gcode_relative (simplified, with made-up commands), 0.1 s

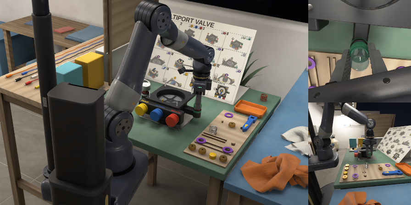R 452 -210 92, 0 0 -100, 98 17 0, 31. Base. Camera -966 -470 870, 84 27 -48, 32 -95 4

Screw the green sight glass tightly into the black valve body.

G91 G1 X0.0 Y0.0 Z0.0 A0.0 B0.0 C-12.2 S0.0
